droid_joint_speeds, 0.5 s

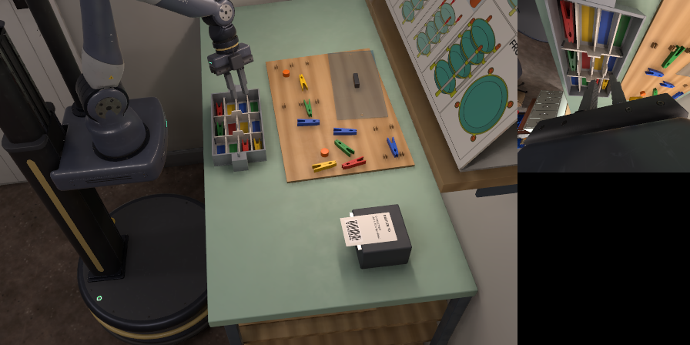R joints -22 21 108 -27 55 101, 408 54 958, 13 -35 -93, 89 45 -4, 24. Torso joints 494. Base. Camera 458 -1029 1922, -1 63 -77, 99 -8 -8

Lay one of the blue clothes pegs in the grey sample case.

[0.45, 0.23, -0.43, 0.33, -0.24, -1.97, 0.78, 0.000, 0.000, 0.000, 0.000]
